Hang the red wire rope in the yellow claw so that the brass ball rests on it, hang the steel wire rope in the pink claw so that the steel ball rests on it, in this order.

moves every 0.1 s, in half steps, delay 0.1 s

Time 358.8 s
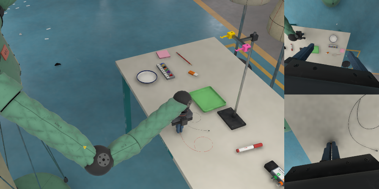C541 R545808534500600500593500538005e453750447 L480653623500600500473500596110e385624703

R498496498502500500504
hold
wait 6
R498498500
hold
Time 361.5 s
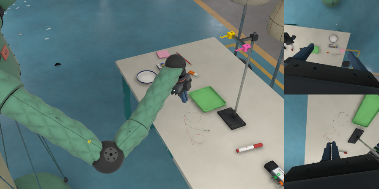C541 R550753536528596499555485582005e465727434 L480653622500600500473500596110e385624703

R513400506494466485500e525456506
R515402508496466485500e523454504
R516400510496466485500e523452506
R516400510496466485500e524452508
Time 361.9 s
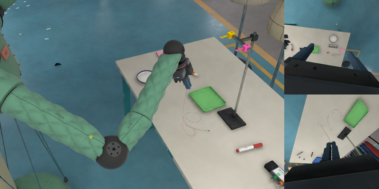C541 R552735537537593502535485592005e469717432 L480653623500600500473500596110e385624703

R518402511496466485500e522454511
R520402513496466485500e522454513
R522400513496468485500e521456515
R523402515496466485500
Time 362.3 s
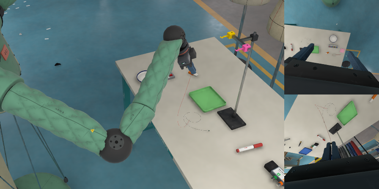C541 R557713540546588509507486599005e473707431 L480653622500600500473500596110e385624703

R525402516495466483500
R529404518495466483500
R533406519496466485500
R538406520496466485500e521456533
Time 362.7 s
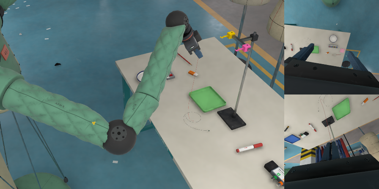C541 R563694543553583518481491598005e476697432 L480653622500600500473500596110e385624703

R540412522496468485500e520462537
R540422522496470485500e518468540
R536438523496476486500
R533452517499484492500
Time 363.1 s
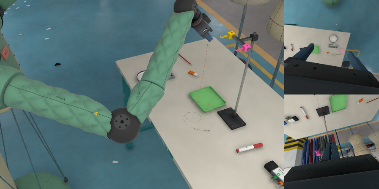C541 R570678547555579527461496592005e480688436 L480653622500600500473500596110e385624703

R530462513
R522476509
R511484506500500498500
hold
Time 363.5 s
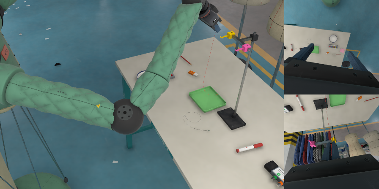C541 R578669551556577531452499588005e482683441 L480653623500600500473500596110e385624703

hold
hold
hold
hold
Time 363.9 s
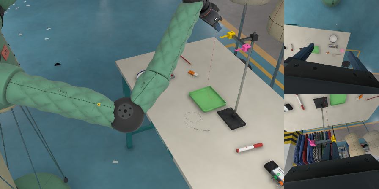C541 R579669551557576531452500588005e482682441 L480653623500600500473500596110e385624703

hold
hold
hold
hold
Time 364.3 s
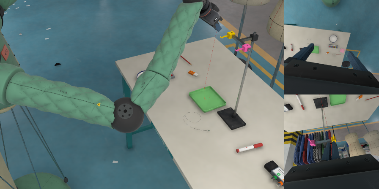C541 R579669551557576531452500588005e482682441 L480653623500600500473500596110e385624703

R498496498
hold
hold
hold
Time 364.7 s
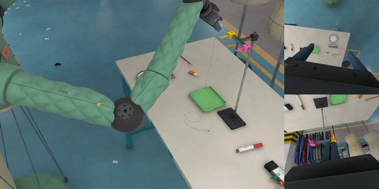C541 R579669551557576531452500588005e482682441 L480653623500600500473500596110e385624703

hold
hold
hold
hold
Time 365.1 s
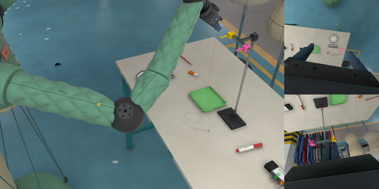C541 R579669551557576531452500588005e482682441 L480653622500600500473500596110e385624703

hold
hold
hold
hold
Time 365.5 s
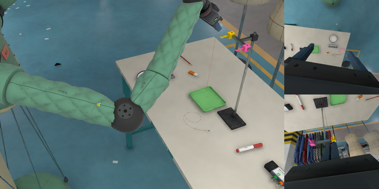C541 R579669551557576531452500588005e482682441 L480653622500600500473500596110e385624703

hold
hold
hold
R498498498
R500504502
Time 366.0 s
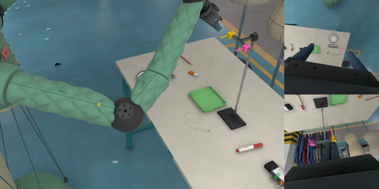C541 R579669551557576531452500588005e482682441 L480653622500600500473500596110e385624703

R503510508
R506518515
R509524519
R509526519
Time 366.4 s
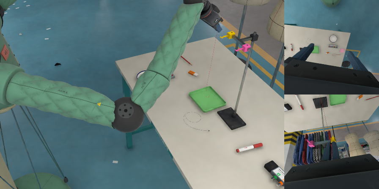C541 R580671553557576531452500588005e482683443 L480653622500600500473500596110e385624703

R511524519
R508520513
R507514505
R506510501
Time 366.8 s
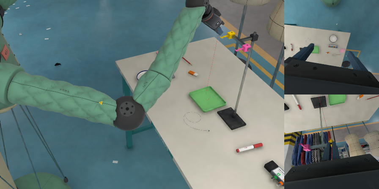C541 R583677557557576531452500588005e483685446 L480653623500600500473500596110e385624703

R506506501
R506502501
R506500501
R507498503
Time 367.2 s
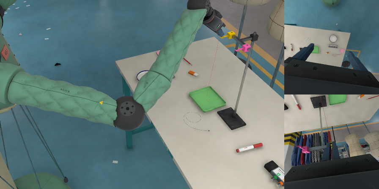C541 R585679558557576531452500588005e483686447 L480653623500600500473500596110e385624703

R507500503
R506500501
R506500501e505506530
R504502501e505508532
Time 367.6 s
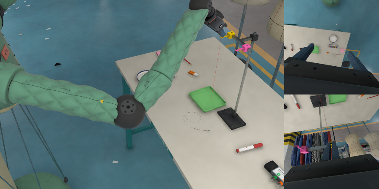C541 R587680559557576531452500588005e483685448 L480653623500600500473500596110e385624703

R502504502
R502504498
R500502498
hold
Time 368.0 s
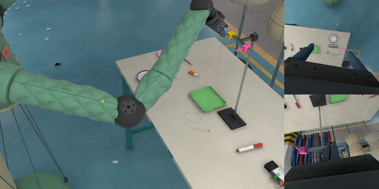C541 R588681559557576531452500588005e483686450 L480653623500600500473500596110e385624703

hold
R500500498
hold
hold
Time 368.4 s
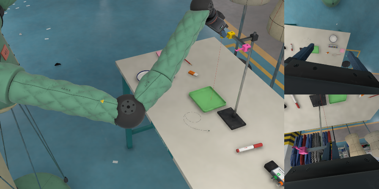C541 R588681559557576531452500588005e483686450 L480653623500600500473500596110e385624703

hold
hold
R497498496
hold
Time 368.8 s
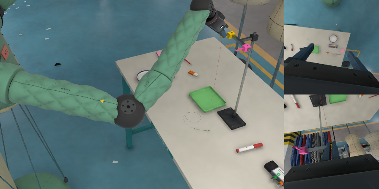C541 R588681559557576531452500588005e483686450 L480653623500600500473500596110e385624703

hold
hold
hold
R495496497
hold
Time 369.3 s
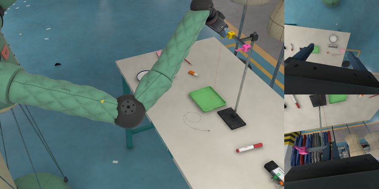C541 R588681559557576531452500588005e483686450 L480653623500600500473500596110e385624703

hold
R498496498
R498496498500500500519
hold
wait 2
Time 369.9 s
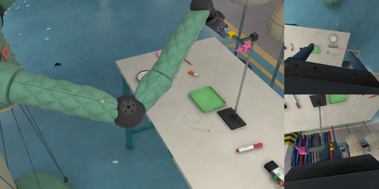C541 R588681559557577531452500588023e483686450 L480653623500600500473500596110e385624703

hold
hold
hold
hold
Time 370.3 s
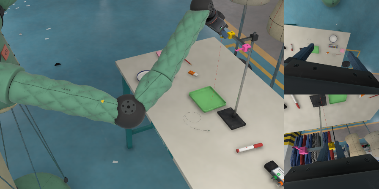C541 R588681559557577531452500588024e483686450 L480653623500600500473500596110e385624703

hold
hold
hold
R485498492
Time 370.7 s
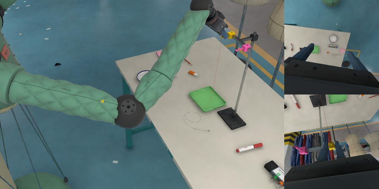C541 R588681559557576531452500588024e483686450 L480653623500600500473500596110e385624703

R469502485
R451516471498502502500
R439532461497502507500
R440558453497502509500
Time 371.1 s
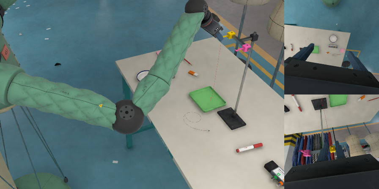C541 R581684556556577530453500588024e482688445 L480653623500600500473500596110e385624703

R448580452496504511500e478550463
R461602456496504513500e480554473
R473608460496504513500e481552481
R484608464494504511500e484544488
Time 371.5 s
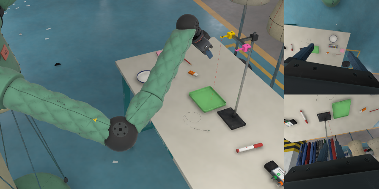C541 R571701547551582526455499589024e477697434 L480653622500600500473500596110e385624703

R491612467494504511500e485542494
R495610470496504511500e486544502
R498610472496506511500e487544508
R502612473494506511500e490542516
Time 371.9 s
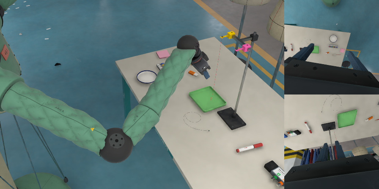C541 R570724540545587522458499591024e473705429 L480653622500600500473500596110e385624703

R506612477494504513500
R509612478496504513500
R511608482496504511500
R512610484494504511500
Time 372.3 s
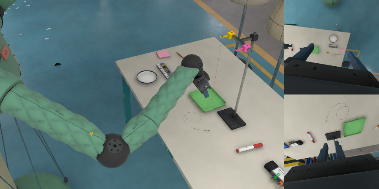C541 R572748535538591517461499592024e470713429 L480653622500600500473500596110e385624703

R514608486494504511500e499538547
R516608485496506511500e500538553
R518610487496506511500e501538561
R523608490495504509500
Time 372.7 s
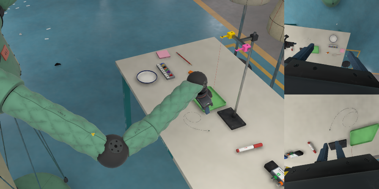C541 R575772532530595513464499593024e469720434 L480653622500600500473500596110e385624703

R521608495493504509500
R522596497495504509500
R518578499497502507500
R516564501
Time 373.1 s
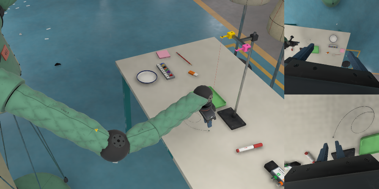C541 R581794531523597509467500594024e469725444 L480653622500600500473500596110e385624703

R512546502
R509528503
R504514499
R502504500
